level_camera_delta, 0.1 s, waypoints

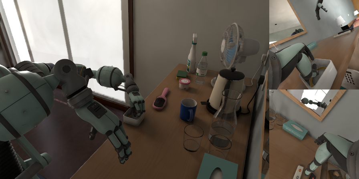R -72 415 399, 0 100 0, 87 0 -50, 96, tips 15 -12 123, 21 106 124, 4 106 125, -13 107 122. L 4 657 806, 8 85 -52, -35 51 78, 8, tips 18 -30 106, 18 -62 108, 7 -44 71, -10 -41 62. Camera 1445, 0 52 85, 100 1 0

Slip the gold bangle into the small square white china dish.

R500500500 L495467500500500500501t500500500i500499500m500500503r500501504
